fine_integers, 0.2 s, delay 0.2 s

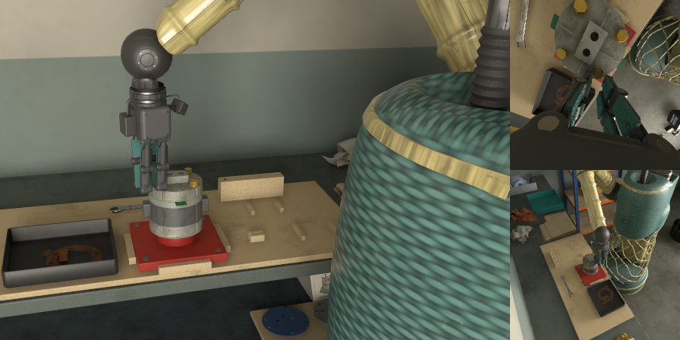R 631 60 180, 0 0 -100, -97 24 0, 19. Base. Camera -247 658 642, 66 -65 -38, -69 -72 3
63133,5973,18023,-19343,24718,30,1908,0,0,0

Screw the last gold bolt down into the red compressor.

61385,5315,17974,-28277,13480,66,1915,10,8,-2
